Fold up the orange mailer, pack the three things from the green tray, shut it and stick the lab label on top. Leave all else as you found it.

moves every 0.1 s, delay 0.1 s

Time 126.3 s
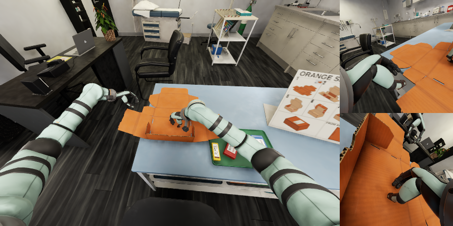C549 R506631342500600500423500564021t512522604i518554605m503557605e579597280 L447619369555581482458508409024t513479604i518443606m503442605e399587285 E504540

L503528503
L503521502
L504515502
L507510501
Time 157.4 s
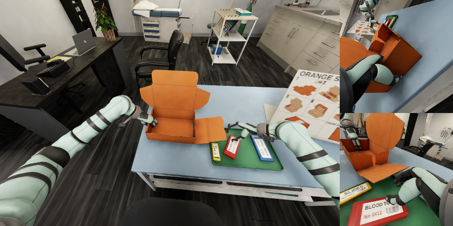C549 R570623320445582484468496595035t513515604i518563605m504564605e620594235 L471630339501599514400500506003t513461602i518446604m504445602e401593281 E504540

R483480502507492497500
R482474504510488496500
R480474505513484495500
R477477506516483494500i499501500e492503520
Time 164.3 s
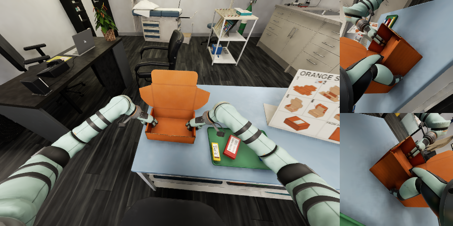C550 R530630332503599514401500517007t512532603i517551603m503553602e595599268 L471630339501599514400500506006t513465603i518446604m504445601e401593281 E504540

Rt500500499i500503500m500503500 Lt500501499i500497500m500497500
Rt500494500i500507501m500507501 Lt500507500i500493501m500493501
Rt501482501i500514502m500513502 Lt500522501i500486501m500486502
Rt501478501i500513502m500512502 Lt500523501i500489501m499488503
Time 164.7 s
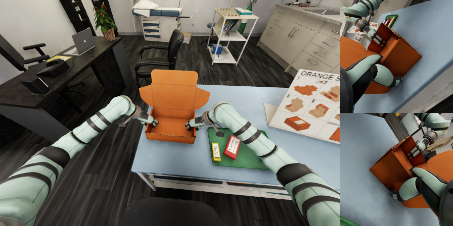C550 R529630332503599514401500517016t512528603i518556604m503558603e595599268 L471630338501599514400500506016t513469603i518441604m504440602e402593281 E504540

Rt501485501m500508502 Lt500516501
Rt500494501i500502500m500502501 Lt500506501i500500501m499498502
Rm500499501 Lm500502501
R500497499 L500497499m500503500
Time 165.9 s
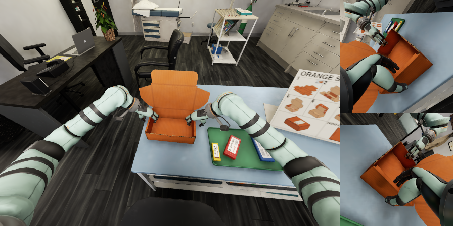C550 R530615332503599514402500520041t513512604i518566605m503566605e600590273 L471614338500599514400500503041t513488605i518434606m503433605e399585285 E504540

R501487499 L499487499
hold
hold
hold
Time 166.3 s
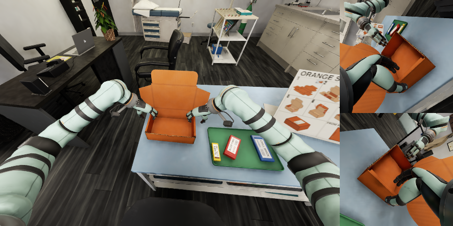C550 R530610332503599514402500520041t513512604i518566605m503566605e600588274 L471610338500599514400500503041t513488605i518434606m503433605e398584285 E504540

hold
hold
R501498498 L500498498
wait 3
R506498497 L492497499
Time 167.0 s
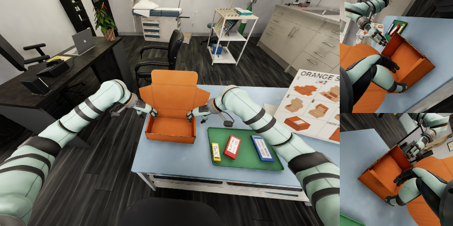C550 R530610332503599514402500520041t513512604i518566605m503566605e601588273 L471610338500599514400500503041t513488605i518434606m503433605e398584285 E504540

R512497496e505502494 L484497499
R511500496 L486500498
R507504497 L491504498
R504507499 L496506499
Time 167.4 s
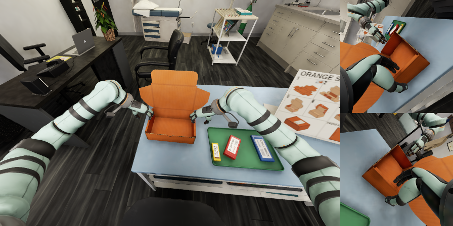C550 R535611330503599514402500520041t513512604i518566605m503566605e603589271 L466611338500599514400500503041t513488605i518434606m503433605e395583283 E504540

R501507500 L499507500
R500506499 L500507499
R500508499 L499509499i499500500
R500510500i501501501m501501501 L499511500
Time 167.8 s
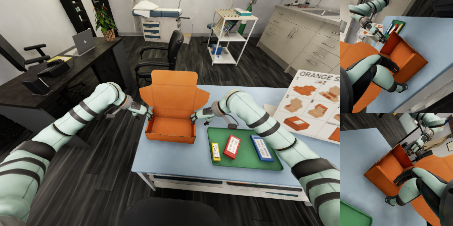C549 R535613331502599515402499520041t513512604i517566605m503565604e603591271 L465613339502599514400501503041t513488605i517434605m503433605e395585283 E504540

R501512500m501502501 L499512501i500499500
Ri501502501 L499512502i501499500
Rm501503502
Rm501503503
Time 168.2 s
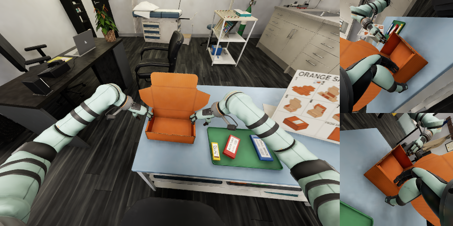C549 R535614332501599515402498520042t513512604i518568606m503565603e602592271 L466614340503599515400502503041t513488605i517434604m503434604e395586284 E504540

Rm501504504 Li502499501
Lm500499502
Ri500498500m501505505
R502508501 L499509501m500499502
R503502501i500497500m501506505 L498502501i502499502
R506494500m501506505 L495494501499499503500
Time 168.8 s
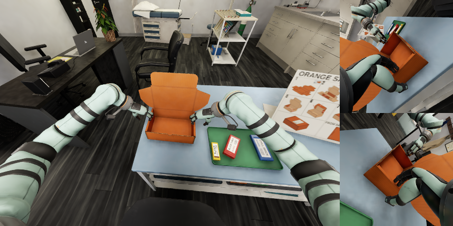C549 R535613331501599515402498520042t513512604i518568606m504566605e603591271 L465613339502599514400502503042t513488605i518433605m504433605e395585283 E504540

R511486497497505499500i500497500m501506504 L486485498497494502500i502500501m500500502
R515479493495510500500 L478477493496489501500m500501501
R520475486494514501500i500500499m499497498 L471475487495485500500i499502499m500501499
R523477484493518502500i500501500m499496497 L468478486493483499500e476483481
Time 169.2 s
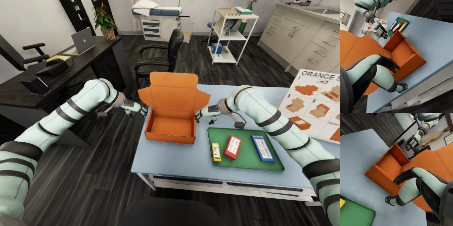C550 R541605327502600508406500533043t513512604i518566605m504571608e610584267 L456605335500600509401501487042t513488605i519433606m503433606e386577277 E504540

R522481486493517502500m499496497 L470482488493484499500
R520486490495513502500t500497500i500503500m500501499 L476486492494487499500
R519493493t500492500i500508500m500507500e511496488 L486492496496492500500
R520499494499499500500t500487500i500513500m500513500e508501487
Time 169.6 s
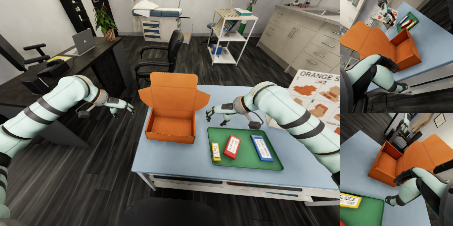C550 R551599323500600501414500551047t513510604i518569605m504569606e618579261 L446599332500600501405500468041t513488605i518434605m504433605e379571271 E504540

R529503492501494499500t500486500i500514500m500514500
R539504489503492499500
R544505486503490499500
R546505486502490499500t500498500
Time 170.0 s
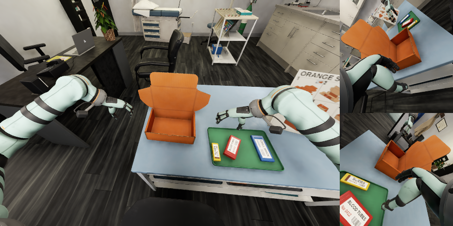C550 R566602318501600505409499540074t513496604i518583605m504583606e624578249 L446599332500600500405500468041t513488605i518434605m504433605e379571271 E504540

R546505487502490499500e510499475
R545506488503490498500
R545506488503490498500
R545505487502490498500
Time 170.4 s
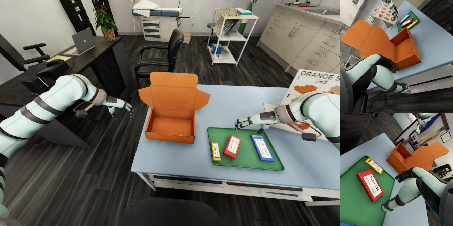C550 R587604313501600509403499526075t513496604i518583605m504583606e628577237 L446599332500600500405500468041t513488605i518434605m504433605e379571271 E504540

R545505487502490498500
R544507487502490499500
R536511489502492499500
R526517492502494498500e497509496
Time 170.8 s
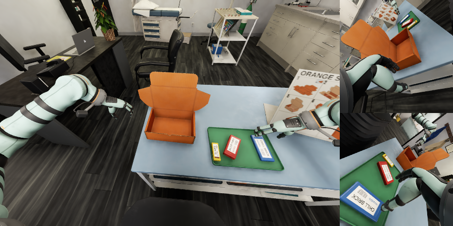C550 R605608308501599513401499512075t513496604i518583605m504583606e630575231 L446599332500600500405500468041t513488605i518434605m504433605e379571271 E504540

R515523496e494516500
R505527498500499499500
R500522499
R499514499
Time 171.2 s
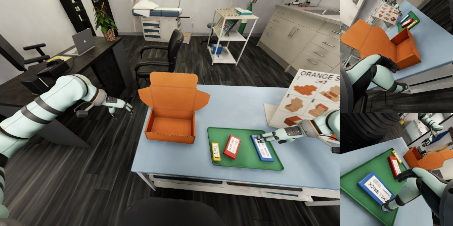C550 R609618307501599514400500509075t513496604i518583605m504583606e628582230 L446599332500600500405500468041t513488605i518434605m504433605e379571271 E504540

hold
R499501499
hold
hold
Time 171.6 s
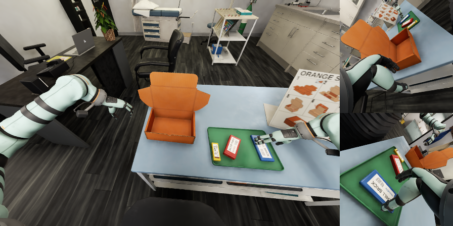C550 R609620307502599514400500509075t513496604i518583605m504583606e627583230 L446599332500600500405500468041t513488605i518434605m504433605e379571271 E504540

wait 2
R498506499t500502500i500498500
R497514500t500506501i500497501m500499500
R498516500t500502500i500498500
R498515500t500503500
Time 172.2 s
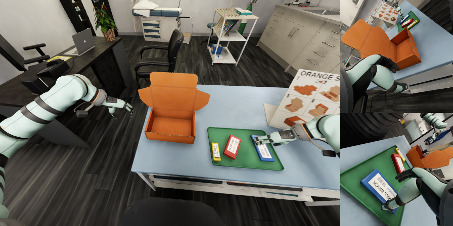C550 R608625308501599514400500509071t513499605i518581606m504583606e625586230 L446599332500600500405500468041t513488605i518434605m504433605e379571271 E504540

R499513499t500509501i500494501m500497500
R499511499t500499500i500501500m500501500
R500506499t500506501i500496501m500497500
Rt501512500i499493500m500496500
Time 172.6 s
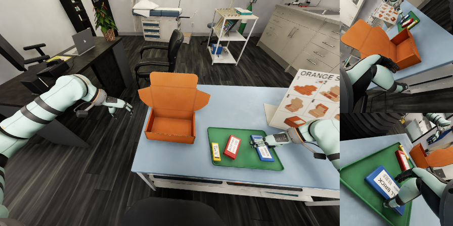C550 R608630308501599514400500509065t513502605i518578606m504582606e624589230 L446599332500600500405500468041t513488605i518434605m504433605e379571271 E504540

hold
Rt501514499i500490500m500495500
Rt501512499i500491500
Rt501514498i500487499m500494499
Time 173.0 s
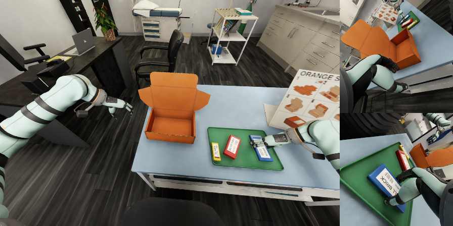C550 R608630308501599514400500509055t513510605i517576606m504577606e624589231 L446599332500600500405500468041t513488605i518434605m504433605e379571271 E504540

R500497499t501514498i500486499m500493499
R500491499t501515497i500486499
R500481499t501518497i500486499m500493499
R500472499
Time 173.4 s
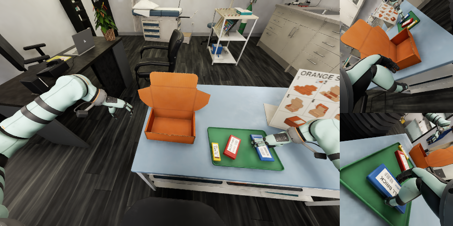C550 R608627308502599514400500509053t513509605i518574605m504575605e625586230 L446599332500600500405500468041t513488605i518434605m504433605e379571271 E504540

R499467499
R499465499
R500473499
R500487500
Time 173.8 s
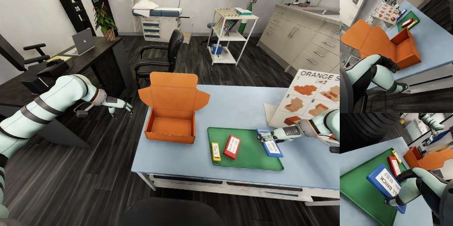C550 R608614308502599514400501509053t513508605i518573605m504574605e629578230 L446599332500600500405500468041t513488605i518434605m504433605e379571271 E504540

hold
hold
hold
R488497501e497505505
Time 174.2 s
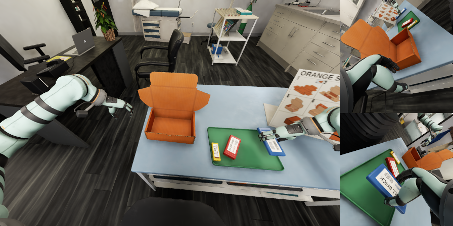C550 R608613308502599514400500509053t513508605i518573605m504574605e629578231 L446599332500600500405500468041t513488605i518434605m504433605e379571271 E504540

R475496504e495507509
R463495507e495507513
R455495509e494508517
R452494510e492508520
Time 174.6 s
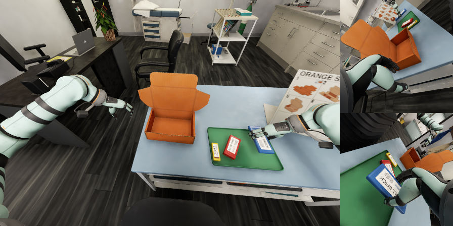C550 R590612312502599514400501509053t513508605i518573605m504574605e627581235 L446599332500600500405500468041t513488605i518434605m504433605e379571271 E504540

R452493510e490508523
R451494509500501501500e488509525
R451494509e486509527
R451493510e484508529
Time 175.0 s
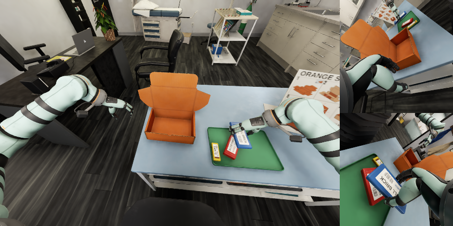C550 R572610316502599513401501510053t513508605i518573605m504574605e622585246 L446599332500600500405500468041t513488605i518434605m504433605e379571271 E504540

R451494510e482508531
R452494510e479508531
R452494510
R451493510
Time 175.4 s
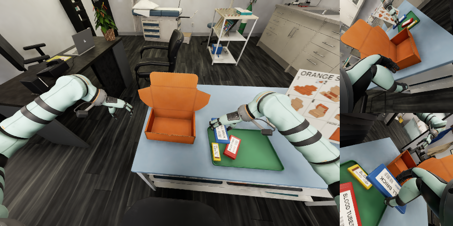C550 R550609321502599513401501510053t513508605i518573605m504574605e614587260 L446599332500600500405500468041t513488605i518434605m504433605e379571271 E504540

R451493510
R452494510501501500500e469505530
R452494510e466505528
R452494509
